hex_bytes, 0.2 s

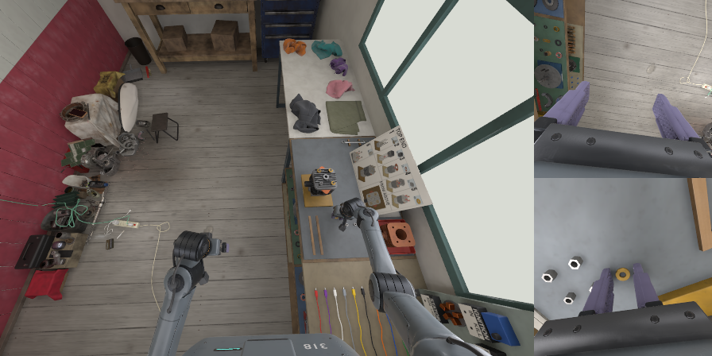R 386 984 201, 0 100 0, -97 0 23, 31. L -203 719 26, 0 100 0, -100 0 -3, 94. Base. Head -2 66. Camera 1008, 0 92 40, 100 0 0

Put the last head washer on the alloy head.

8027FE8058008047DED0D800800800800800800000800800800800800
